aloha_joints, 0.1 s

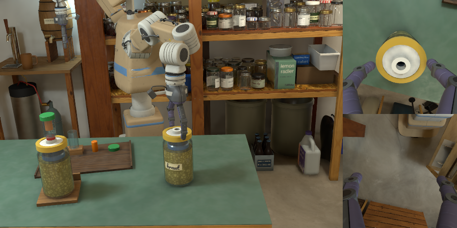R joints 154 23 -123 104 -74 53 72, 341 -225 298, 0 0 -100, 0 100 0, 126, tips 0 -74 146, 0 74 147. L joints 7 117 -124 41 67 62 -125, -12 787 179, 1 1 -100, 12 -99 -1, 89, tips 0 55 146, 0 -51 146. Torso joints 474. Base. Camera 224 1935 668, -18 -92 -35, -98 20 -5
[0.131, 2.047, -2.173, 0.718, 1.168, 1.090, -2.185, 0.71, 0.000, 0.055, 0.146, 0.000, -0.051, 0.146, 2.692, 0.403, -2.152, 1.821, -1.285, 0.930, 1.256, 1.00, 0.000, -0.074, 0.146, 0.000, 0.074, 0.147, 0.474, 0.000, 0.000, 0.000]

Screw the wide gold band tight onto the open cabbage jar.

[0.165, 2.071, -2.148, 0.704, 1.153, 1.154, -2.185, 0.80, 0.000, 0.060, 0.146, 0.000, -0.057, 0.146, 2.692, 0.403, -2.151, 1.822, -1.285, 0.929, 1.257, 1.00, 0.000, -0.074, 0.146, 0.000, 0.074, 0.147, 0.474, 0.000, 0.000, 0.000]
